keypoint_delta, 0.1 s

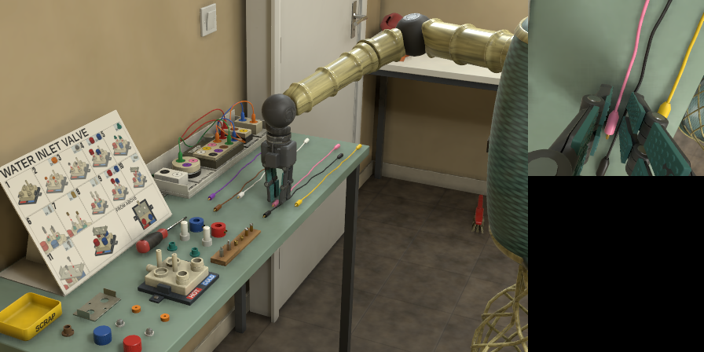R 37 880 1848, 1 100 1, 90 0 -45, 20. Base. Camera 906, 0 41 91, 100 0 0

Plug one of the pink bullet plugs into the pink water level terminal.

R501505501499501500499501500 B500500500
